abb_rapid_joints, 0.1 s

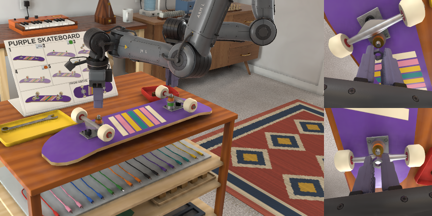R joints -16 -7 -13 108 -68 -101 -167, 271 -66 890, 0 0 -100, 91 -41 0, 16. L joints 9 8 -25 89 72 -101 157, 432 223 889, 0 0 -100, 41 -91 0, 16. Torso joints 663. Base. Camera -144 1296 1411, 29 -87 -40, -94 -33 4
T_ROB_R: MoveAbsJ [-15.9,-7.2,-13.2,108.1,-68.3,-101.2,-167.2], vmax, fine, tool0;
T_ROB_R: g_MoveTo 16.2;
T_ROB_L: MoveAbsJ [8.7,7.8,-25.0,88.8,72.2,-101.3,156.6], vmax, fine, tool0;
T_ROB_L: g_MoveTo 16.2;
Set_torso [662.7];
Set_base [0.0,0.0,0.0];

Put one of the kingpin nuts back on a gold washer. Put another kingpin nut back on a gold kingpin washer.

T_ROB_R: MoveAbsJ [-14.7,-4.7,-15.0,106.3,-68.4,-98.9,-164.4], vmax, fine, tool0;
T_ROB_R: g_MoveTo 0.0;
T_ROB_L: MoveAbsJ [8.3,5.1,-22.3,86.8,71.8,-98.3,154.3], vmax, fine, tool0;
T_ROB_L: g_MoveTo 0.0;
